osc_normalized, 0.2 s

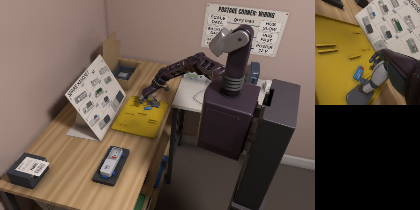R 535 -385 45, 0 0 -100, 76 65 0, 34, tips 13 7 93, 13 71 94, 5 37 62, -8 34 56, -18 33 50. Base. Camera -39 758 1003, 33 -73 -60, -90 -43 4

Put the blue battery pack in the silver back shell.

[-0.010, 0.003, -0.130, -0.012, -0.002, 0.014, 0.16, 0.000, 0.000, 0.000, 0.000, 0.000, 0.000, 0.000, 0.000, 0.000, 0.000, 0.000, 0.000, 0.000, 0.000, 0.000, 0.000, 0.000, 0.000]
